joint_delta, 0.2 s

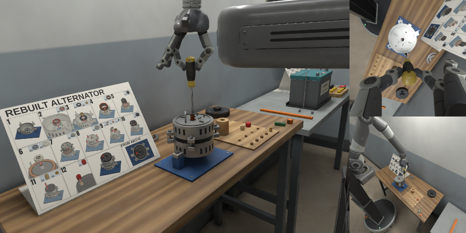R joints 41 24 0 122 -5 35 -64, 415 -289 313, 6 0 -100, 98 18 6, 25, tips 0 -23 174, 30 101 174, 0 25 177, -30 94 176. Torso joints 983. Base. Camera 21 530 433, 47 -82 -31, -88 -48 -7

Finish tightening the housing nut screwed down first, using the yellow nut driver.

R492505495492491512506485t500530487i500506496m500453475r500501500 B500500500
